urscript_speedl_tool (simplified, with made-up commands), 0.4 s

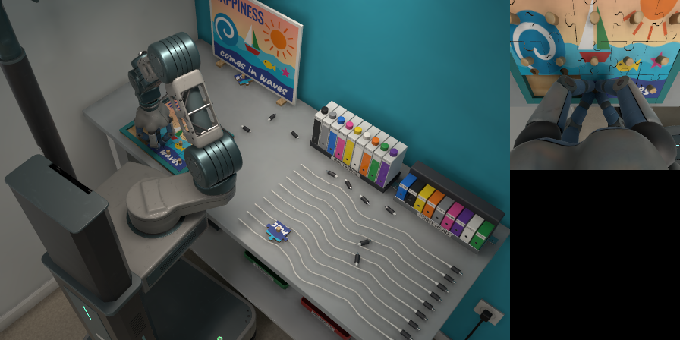R -303 1237 1125, 0 100 0, 3 0 -100, 6, tips 0 -13 157, 13 0 157, 0 12 157, -12 0 157. Base. Camera 1270, 0 77 63, 100 -1 0

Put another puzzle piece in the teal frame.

speedl(in_tool([0.000, 0.000, 0.000, 0.00, 0.00, 0.00]), a=5)
rq_move(230)
set_thumb([0.000, -0.036, 0.013])
set_index([0.054, 0.005, 0.023])
set_middle([0.000, 0.049, 0.022])
set_ring([-0.052, 0.005, 0.024])
set_base([0.000, 0.000, 0.000])
